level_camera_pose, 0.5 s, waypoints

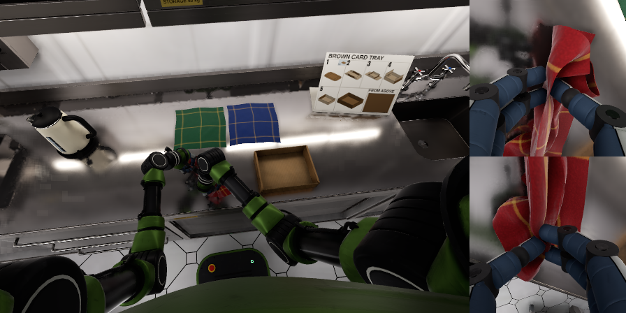R -86 871 329, 17 97 19, 64 -26 72, 0, tips 0 -11 143, 12 0 146, -12 1 146. L -200 871 431, 17 97 19, 65 -26 72, 0, tips 0 8 146, 12 -9 147, -12 -6 147. Base. Camera 928, 0 88 48, 100 0 0
R479718332517597519564474572000t500500500i500500500m500500500 L450718358517597519565474572000t500500500i500500500m500500500 B500500500

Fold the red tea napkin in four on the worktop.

R484706339518597519564474572000t500524486i500480487m500480488 L456706365518597519564474572000t500469480i500525487m500524486
